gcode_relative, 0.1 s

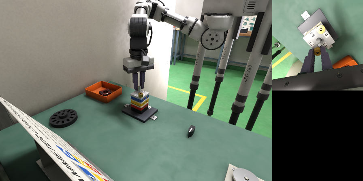R 671 19 110, 0 0 -100, 100 -2 0, 16. Base. Camera 945 510 390, -41 -78 -47, -88 48 -1

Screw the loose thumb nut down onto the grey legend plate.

G91 G1 X0.0 Y0.0 Z0.0 A0.0 B0.0 C0.0 S27.4
